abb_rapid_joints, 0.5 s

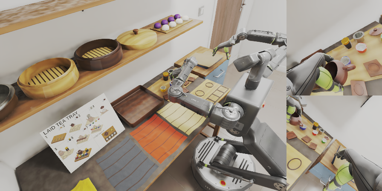R joints 33 124 -6 124 114 -64 28, 335 -361 231, 0 0 -100, 100 0 0, 96, tips 15 -12 123, 21 106 124, 4 106 125, -13 107 122, -28 104 102. L joints 95 9 -78 91 56 -102 85, 519 -27 122, 1 1 -100, -98 -19 -1, 79, tips 15 -1 126, 23 -95 127, 6 -95 125, -10 -42 56, -22 -42 51. Torso joints 242. Base. Camera -74 903 939, 56 -50 -66, -73 -67 -11
T_ROB_R: MoveAbsJ [32.9,123.7,-5.7,124.4,114.3,-64.0,28.2], vmax, fine, tool0;
T_ROB_R: g_MoveTo 96.0;
T_ROB_R: Set_thumb [14.9,-12.0,123.1];
T_ROB_R: Set_index [21.1,105.7,124.2];
T_ROB_R: Set_middle [3.9,106.3,125.3];
T_ROB_R: Set_ring [-12.6,106.7,121.6];
T_ROB_R: Set_little [-28.2,104.4,102.2];
T_ROB_L: MoveAbsJ [94.8,9.0,-77.9,90.6,56.5,-102.2,84.7], vmax, fine, tool0;
T_ROB_L: g_MoveTo 78.8;
T_ROB_L: Set_thumb [14.9,-1.2,125.6];
T_ROB_L: Set_index [23.3,-95.4,126.7];
T_ROB_L: Set_middle [5.7,-94.7,125.4];
T_ROB_L: Set_ring [-10.3,-42.0,56.1];
T_ROB_L: Set_little [-22.0,-41.9,50.9];
Set_torso [242.2];
Set_base [0.0,0.0,0.0];

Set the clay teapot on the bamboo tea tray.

T_ROB_R: MoveAbsJ [32.9,123.8,-5.5,124.3,114.5,-64.1,28.1], vmax, fine, tool0;
T_ROB_L: MoveAbsJ [109.1,5.9,-89.2,104.8,74.0,-99.3,106.5], vmax, fine, tool0;
T_ROB_L: g_MoveTo 63.9;
T_ROB_L: Set_thumb [15.4,-20.3,126.1];
T_ROB_L: Set_index [22.8,-87.7,127.8];
T_ROB_L: Set_middle [5.8,-84.5,125.2];
T_ROB_L: Set_ring [-10.1,-41.7,56.1];
T_ROB_L: Set_little [-21.5,-41.5,50.9];
Set_torso [241.2];
